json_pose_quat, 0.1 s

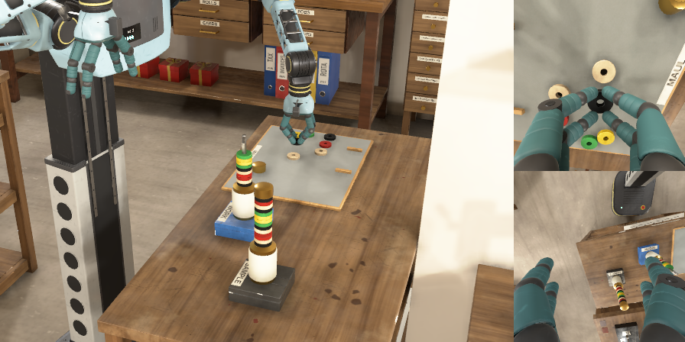R 343 -377 452, 0 0 -100, 0 100 0, 112, tips 19 -66 131, 19 66 131, -19 66 131, -19 -66 131. L 392 330 56, 0 0 -100, -93 -38 0, 4, tips 20 11 129, 19 -9 129, -19 -9 129, -19 12 130. Base. Camera 1265 -1345 953, -45 76 -47, 85 52 1
{"right": {"position": [0.343, -0.377, 0.452], "rotation": [0.001, 0.000, -1.000, 0.000], "gripper": 0.112, "thumb": [0.019, -0.066, 0.131], "index": [0.019, 0.066, 0.131], "middle": [-0.019, 0.066, 0.131], "ring": [-0.019, -0.066, 0.131]}, "left": {"position": [0.392, 0.330, 0.056], "rotation": [0.001, 0.830, -0.558, 0.003], "gripper": 0.004, "thumb": [0.020, 0.011, 0.129], "index": [0.019, -0.009, 0.129], "middle": [-0.019, -0.009, 0.129], "ring": [-0.019, 0.012, 0.130]}, "base": [0.000, 0.000, 0.000]}

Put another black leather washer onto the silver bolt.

{"left": {"position": [0.401, 0.282, 0.095], "rotation": [0.007, 0.832, -0.554, 0.008], "gripper": 0.000, "thumb": [0.018, 0.000, 0.124], "index": [0.019, 0.008, 0.119], "middle": [-0.019, 0.009, 0.120], "ring": [-0.019, -0.007, 0.121]}}
